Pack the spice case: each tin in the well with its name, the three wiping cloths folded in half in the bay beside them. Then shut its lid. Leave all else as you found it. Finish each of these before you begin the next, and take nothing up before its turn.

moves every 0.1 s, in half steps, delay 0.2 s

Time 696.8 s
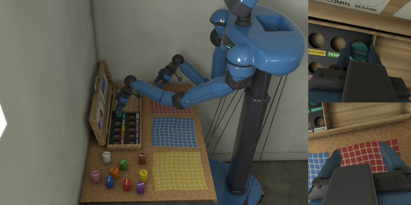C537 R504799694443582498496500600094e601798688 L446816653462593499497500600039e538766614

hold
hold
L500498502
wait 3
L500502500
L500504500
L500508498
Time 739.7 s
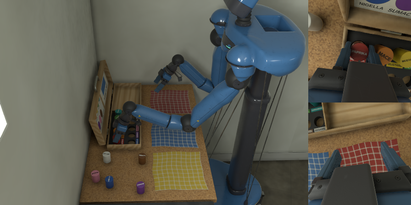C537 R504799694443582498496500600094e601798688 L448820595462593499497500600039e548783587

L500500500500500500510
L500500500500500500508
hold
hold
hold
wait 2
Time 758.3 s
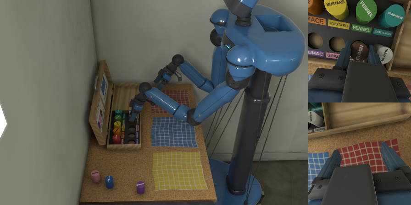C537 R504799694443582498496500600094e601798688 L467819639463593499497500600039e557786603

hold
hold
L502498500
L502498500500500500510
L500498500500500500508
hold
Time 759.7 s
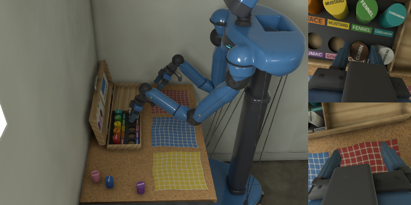C537 R504799694443582498496500600094e601799688 L467819639463593499497500600047e557786603

L500464496
L495466482
L487470466
L480484447
L474494433
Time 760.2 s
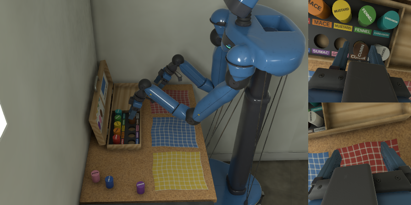C537 R504799694443582498496500600094e601798688 L466811635463593499497500600047e555785602

L472500421
L471500417500500500505
L469500415
L469498415498500500507
L469500415
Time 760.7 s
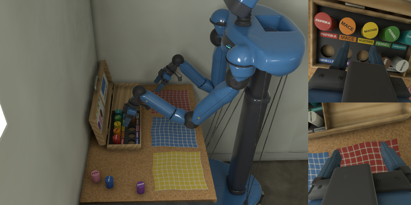C537 R504799694443582498496500600094e601798688 L458810614463593500497499600051e552785594

L469500417
L469498415
L469498415
L469500415
L471500415
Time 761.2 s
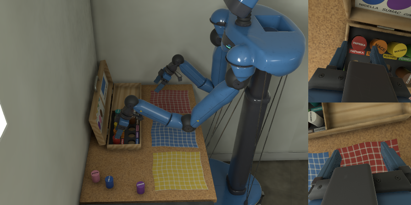C537 R504799694443582498496500600094e601798688 L449810590463593499497500600054e546782585

L469498417
L469498417
L469498415
L471498415
L471498415
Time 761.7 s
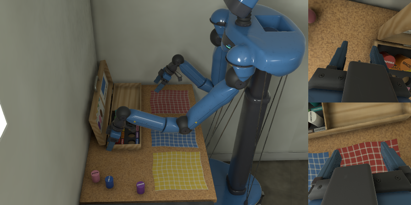C537 R504799694443582498496500600094e601798688 L440810564463593499497500600054e539776575

L471498417
L469498415
L469500417
L472500421
L474502429
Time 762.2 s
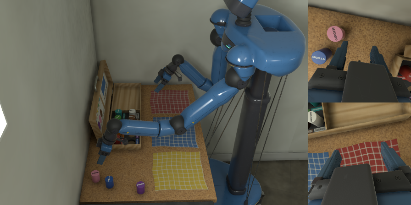C537 R504799694443582498496500600094e601798688 L432810543463593499497500600054e530765563

L482518449500500502500
L489534470
L494542486
L498536496
L502530502
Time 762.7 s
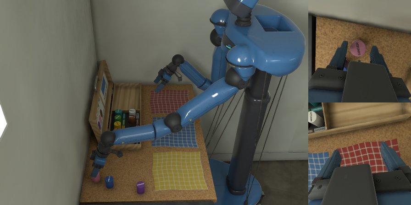C537 R504799694443582498496500600094e601798688 L427817531463593499497500600054e525755556

L502522502
L500510500
L500502500
hold
hold
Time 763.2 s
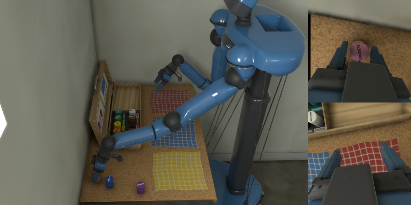C537 R504799694443582498496500600094e601798688 L428822531462593499497500600054e525754556

L500498500500500500496
hold
L500500500500500500496
hold
L500498500500500500496
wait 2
L500500500500500500496
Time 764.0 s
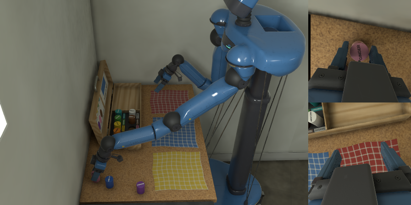C537 R504799694443582498496500600094e601798688 L427822531463593499497500600050e524754556

L500500500500500500496
L502500500500500500496
L502500500500500500496
L500500500500500500496
hold
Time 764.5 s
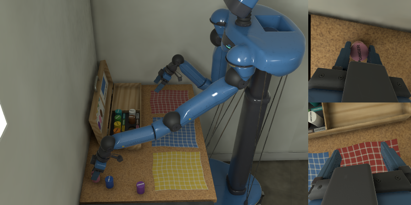C537 R504799694443582498496500600094e601798688 L428822531462593499497500600040e525755556

L500500500500500500496
L500500500500500500505
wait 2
L500490500
L500480500
L500468500
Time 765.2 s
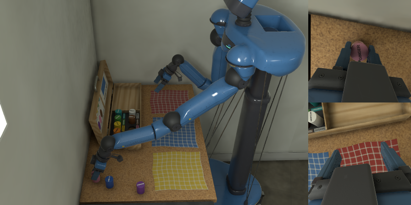C537 R504799694443582498496500600094e601799688 L428822531463593499497500600039e525755556

L502458500
L502448500
L502442504
L509448524
L520460549
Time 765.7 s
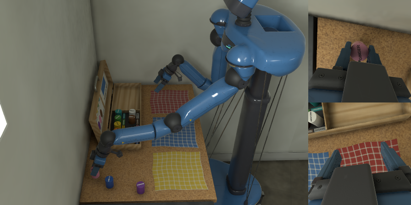C537 R504799694443582498496500600094e601798688 L428809531462593499497500600039e526757557

L530478567
L533492581
L537500587
L537502587
L537502585
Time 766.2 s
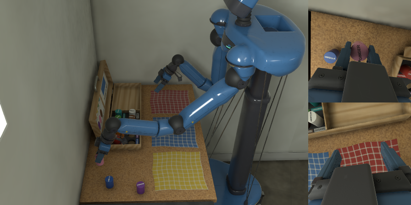C537 R504799694443582498496500600094e601799688 L434803547462593499497500600039e533769567

L537502585
L537502587
L537500587
L537500585
L537500585
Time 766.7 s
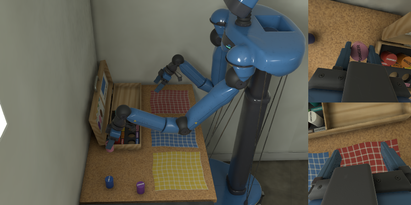C537 R504799694443582498496500600094e601799688 L445804571462593499497500600039e542779578

L535500585
L537500583
L537500583
L537500585
L535500585
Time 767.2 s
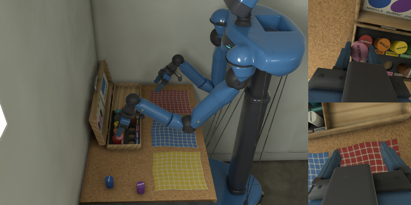C537 R504799694443582498496500600094e601799688 L455804594462593499497500600039e550784588

L535500585
L535500581
L534502573
L526516557
L517532537
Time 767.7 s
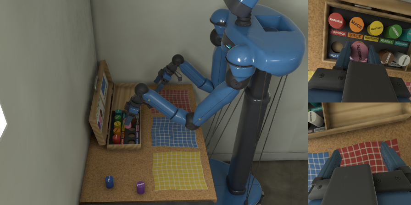C537 R504799694443582498496500600094e601798688 L465804618462593499497500600039e555786596

L507540518
L502540504
L500534498
L500522498
L500510500
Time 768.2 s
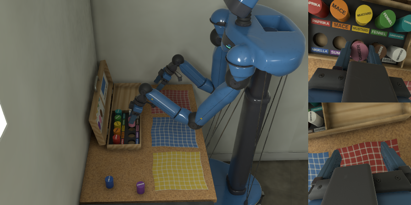C537 R504799694443582498496500600094e601799688 L468813625463593499497500600039e559788597

hold
hold
hold
L500502500
L500506500
L502510500
